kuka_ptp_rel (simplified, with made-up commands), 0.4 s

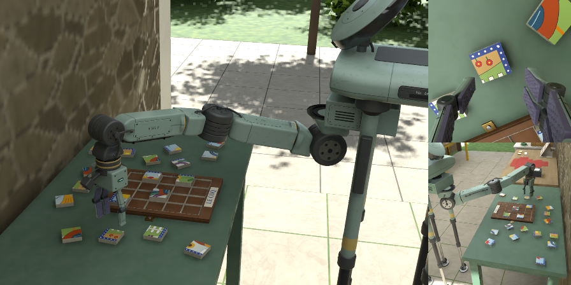R joints -24 104 -91 40 -80 100 -5, 707 483 901, 0 0 -100, 94 -33 0, 63. Torso joints 573. Base. Camera 56 1573 1676, 29 -86 -41, -94 -33 2

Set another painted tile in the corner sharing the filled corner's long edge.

PTP_REL {A1 -3.48, A2 -1.40, A3 -0.31, A4 -3.80, A5 -1.17, A6 -0.51, A7 -19.21}
GRIP(63.6)
